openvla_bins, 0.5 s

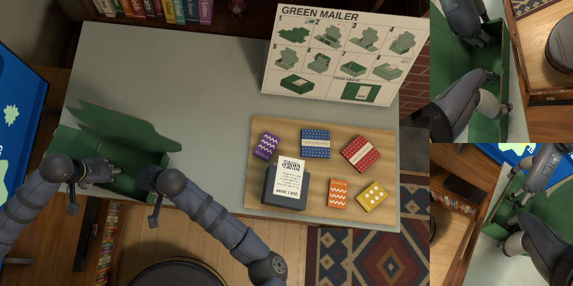R -175 135 1021, 16 27 95, -93 -28 24, 4, tips 16 42 122, 20 61 125, 4 61 125, -12 62 121, -27 61 109. L -359 119 1013, -41 32 85, -86 16 -48, 78, tips 21 -21 124, 21 -104 125, 3 -124 116, -12 -107 122, -28 -103 103. Base. Camera 1214, 0 -24 -97

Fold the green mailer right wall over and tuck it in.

127 128 128 119 152 123 0 128 129 128 128 128 128 128 128 128 128 128 128 128 127 128 128 128 128 128 128 128 201 128 128 128 128 128 128 128 128 128 128 128 128 128 128 128 128 128 128
